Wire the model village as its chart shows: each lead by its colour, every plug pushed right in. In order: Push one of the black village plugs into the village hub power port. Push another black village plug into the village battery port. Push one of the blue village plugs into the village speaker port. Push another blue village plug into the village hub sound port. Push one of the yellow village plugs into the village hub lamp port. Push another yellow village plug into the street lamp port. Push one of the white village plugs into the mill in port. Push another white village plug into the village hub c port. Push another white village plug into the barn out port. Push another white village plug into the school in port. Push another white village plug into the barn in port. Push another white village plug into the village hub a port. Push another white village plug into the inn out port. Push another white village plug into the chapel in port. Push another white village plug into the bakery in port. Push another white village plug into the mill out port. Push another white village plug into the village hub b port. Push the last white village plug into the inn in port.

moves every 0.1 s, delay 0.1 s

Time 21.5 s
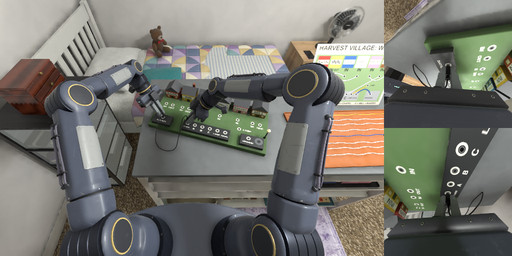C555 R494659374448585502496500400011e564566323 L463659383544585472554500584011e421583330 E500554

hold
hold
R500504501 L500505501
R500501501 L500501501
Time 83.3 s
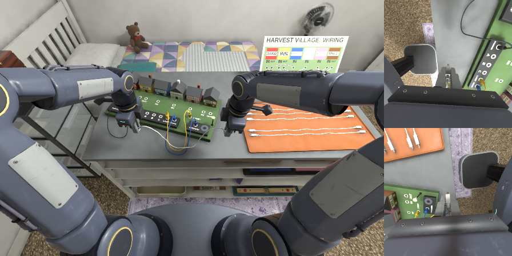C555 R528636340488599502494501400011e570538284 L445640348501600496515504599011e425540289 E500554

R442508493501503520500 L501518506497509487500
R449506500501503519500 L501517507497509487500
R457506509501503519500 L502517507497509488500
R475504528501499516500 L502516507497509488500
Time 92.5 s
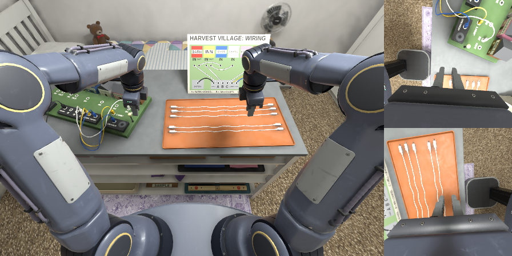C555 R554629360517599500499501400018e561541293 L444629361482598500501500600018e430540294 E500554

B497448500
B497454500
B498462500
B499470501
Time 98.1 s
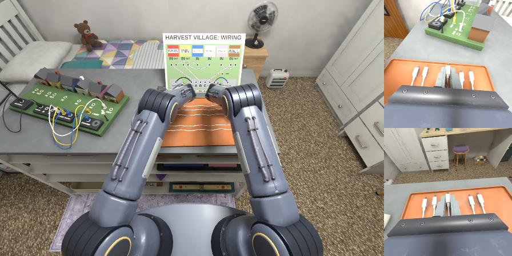C555 R572664393583555502503500400011e531587333 L444664390417556498498500600011e475591331 E500554

R487477463499501518500 L500477465500500482500
R485478461499501519500 L499478463500501480500
R485478460499501520500 L500478463500501480500
R485477459499501520500 L500477463499500480500
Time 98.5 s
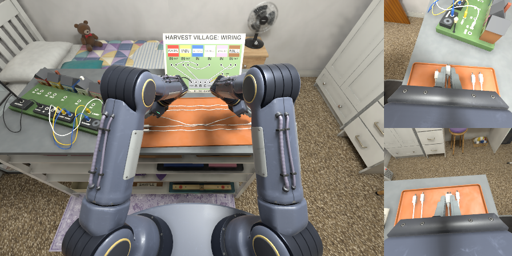C555 R567654378567574502502500400011e539564322 L443654376433575500499500600011e465565322 E500554

R485477459499502520500 L500477463499500480500
R485477460499502520500 L499477464499500481500
R486477461499501520500 L499477464500500481500
R486476461499501519500 L501477464500501481500
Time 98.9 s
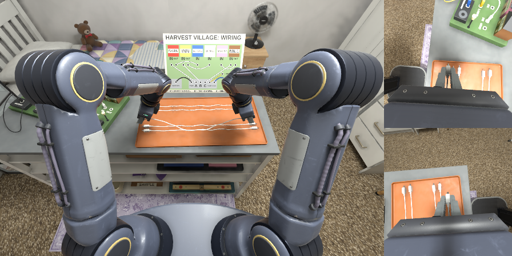C555 R561644361544590501501501400011e553547305 L443643361456590500500500600011e448547306 E500554

R485476461499501519500 L500476464500501481500
R487481469499500516500 L500481471499500485500
R491487478499500512500 L500487480499500488500
R496494489 L500494491
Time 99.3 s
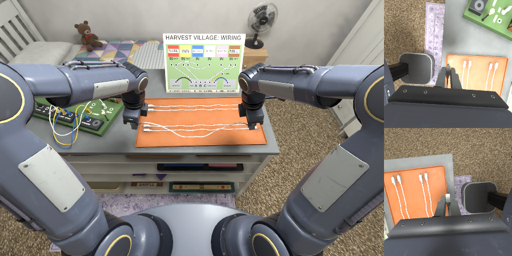C555 R555634347521598501500501400011e565538287 L444634347479598501500500600011e433538288 E500554

R499499497499501502500 L500499498
hold
R500501502
hold
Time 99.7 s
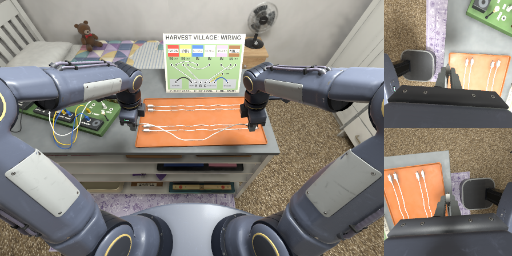C555 R554633345518598500499500400011e567537283 L444633345483598500501500600011e430537284 E500554

hold
hold
hold
B500501500
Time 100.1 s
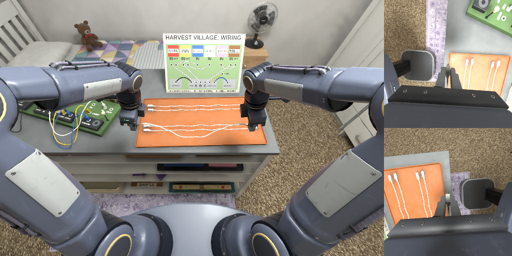C555 R554633345518598500499500400011e567537283 L444633346482598500501500600011e430537284 E500554

B501505500
B502512500
B503519500
L498502501500500499500 B504525500
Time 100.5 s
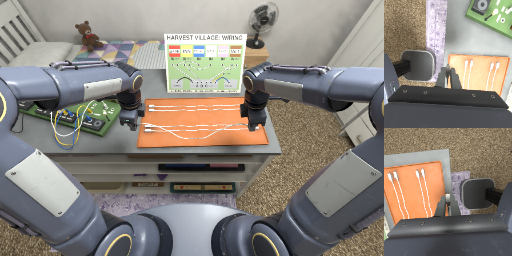C555 R554633345518598500499500400011e567537283 L443633346482598500501500600011e430537284 E500554

B505531500
B506537500
B507543499
B508548499
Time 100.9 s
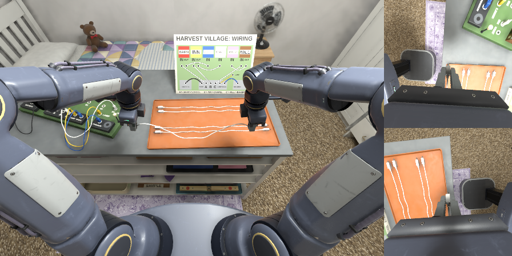C555 R554633345518598500499500400011e569537283 L443633346483599500501500600011e432537283 E500554

B509552500
B509558500
B510561500
L500501501 B511566500
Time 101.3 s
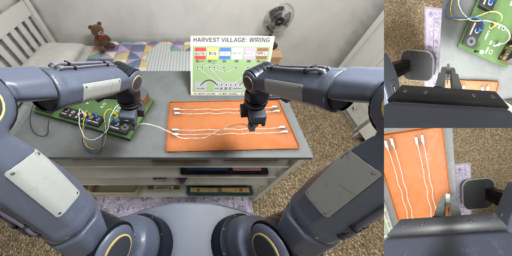C555 R554633345518598500499500400011e570537283 L443633345483599500501500600011e433537283 E500554

B511568500
B511571499
B512572499
B513577500
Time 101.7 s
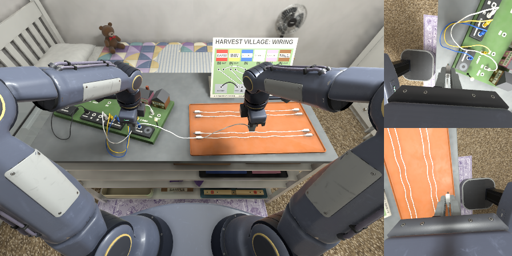C555 R554633345518598500499500400011e570537283 L443633346483599500501500600011e433537283 E500554

B513578500
B512576500
B512576499
B512576500
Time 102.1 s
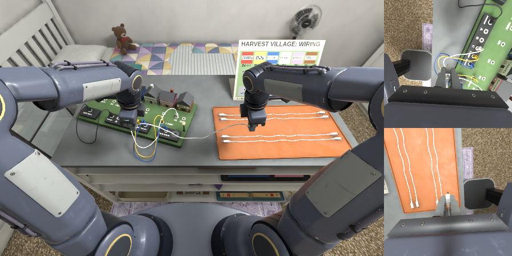C555 R554633345518598500499500400011e571537283 L444633345483599500501500600011e434537283 E500554

B512576500
B512573500
B512572499
B512569500
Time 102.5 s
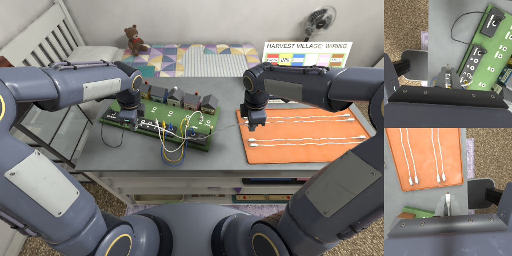C555 R554633345518598500499500400011e571537283 L444633346483599500501500600011e433537283 E500554

B511566500
B510562500
B509557499
B508553500
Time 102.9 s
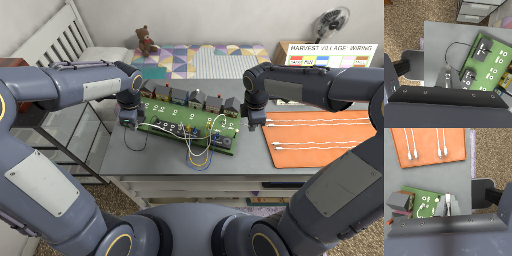C555 R554633345518598500499500400011e570537283 L444633345483599500501500600011e433537283 E500554

B508547500
B507541500
B506536499
B504530500
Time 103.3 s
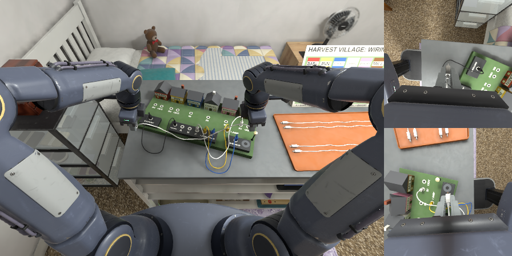C555 R554633345518598500499500400011e569537283 L444633345483599500501500600011e432537283 E500554

L501501501 B504524500
B503517500
B502511500
hold
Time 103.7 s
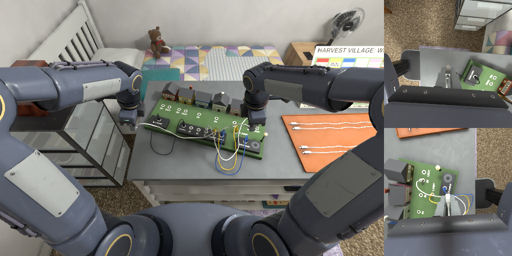C555 R554633345518598500499500400011e568537283 L444633346483599500501500600011e430537284 E500554

hold
hold
hold
hold
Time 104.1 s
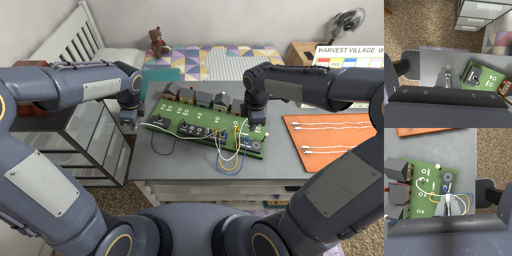C555 R554633345518598500499500400011e567537283 L444633346483599500501500600011e430537284 E500554

R485508498500501505500 L500503502499503496500
R469515494501502510500 L500505503498507491500
R456521490501503514500 L500507504497509487500
R450522488501503516500 L500507504497510486500
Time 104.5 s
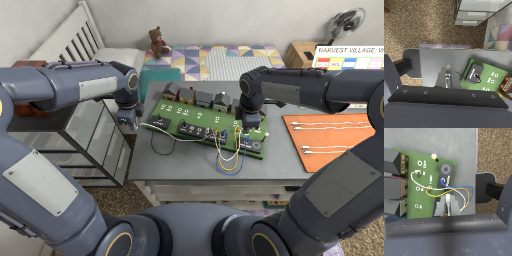C555 R546637343509600500497501400011e567537284 L444634346491600499507502600011e428537284 E500554

R447523488501503517500 L501507504496511485500
R446524488501503518500 L501507504496512484500
R447523488501503518500 L501507504496511484500
R448522489501503518500 L501507504497511485500
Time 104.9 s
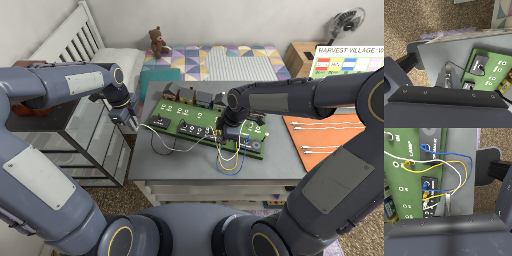C555 R525646338486599502493501400011e565538287 L444636347512599493523504597011e424539286 E500554

R448522490501504518500 L501506503496511485500
R449521494501503518500 L502505503496512485500
R458514509501500517500 L503504505496512485500
R470507527501498515500 L505505508496511485500
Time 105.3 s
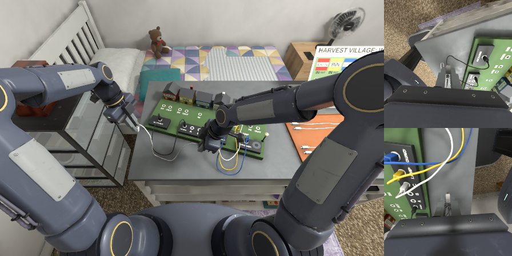C555 R504654334463593505489500401011e564542296 L445638348531594485539502592011e420543291 E500554

R485501543500496512500 L513505522496509488500
R496498551500496508500 L523505537496507492500
R505498552501504505500 L529504547497504495500
R508501548501513502500 L528503550498500496500
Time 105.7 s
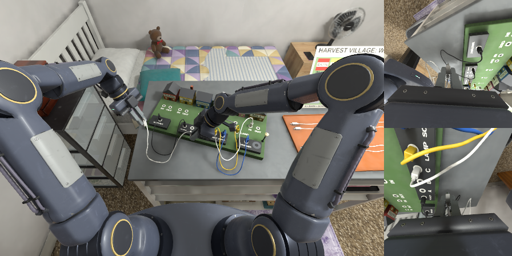C555 R498654351450586503493500400011e569552308 L451639358542587475550501586011e418551303 E500554

R510504545500519500500 L525502552499494497500
R511506544500520500500 L523503554500488499500
R511506542500520500500 L520510553500485500500
R511507538501519500500 L516518549500484500500
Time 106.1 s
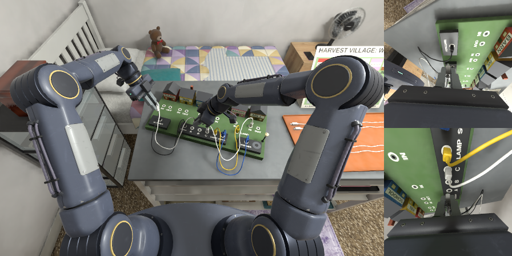C555 R503655369451586516468499405011e567555312 L461640379547586478541501591011e424563319 E500554

R510506535501519500500 L513526542501485500500
R511507533500519500500 L511532538501486500500
R511507530500519500500 L509535534501487500500
R510508529500518499500 L507536531500488500500
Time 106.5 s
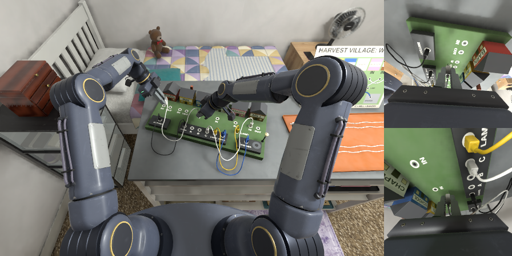C555 R507657383457586529444500417011e562557315 L467650395551585488523500597011e430576329 E500554

R506509522500512499500 L506528523500492500500
R502510514500505500500 L504519514
R501508507 L502509507
L501504503
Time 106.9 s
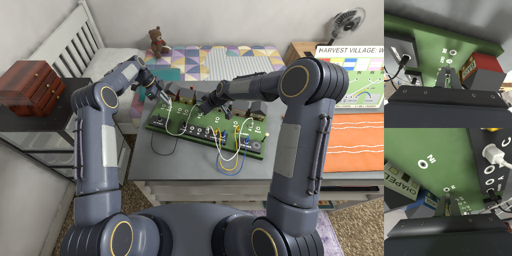C555 R509660390462586535432500426011e557559318 L469660403552585492514500599011e433587334 E500554

hold
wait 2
R500503502 L501504502
R500505502 L502507502
R500506502 L501508502
